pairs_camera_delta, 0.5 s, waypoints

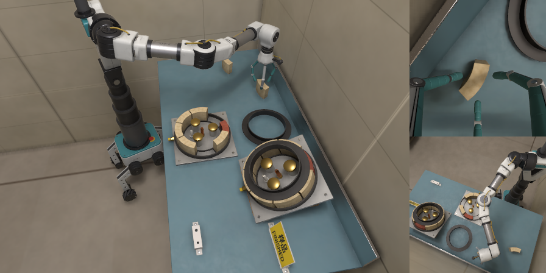R 317 -301 1503, 4 62 78, -94 30 -19, 71, tips 0 -42 200, 36 21 200, -36 21 200. Base. Camera 1086, -4 -62 -78

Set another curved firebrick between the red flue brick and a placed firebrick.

position x=+1 y=+16 z=+18 rotation rx=+0.0 ry=-0.4 rz=-0.3 grip=-10 thumb thumb_x=+0 thumb_y=+7 thumb_z=+0 index index_x=-6 index_y=-3 index_z=+0 middle middle_x=+5 middle_y=-3 middle_z=+0 | base forward=+0 left=+0 turn_left=+0.0
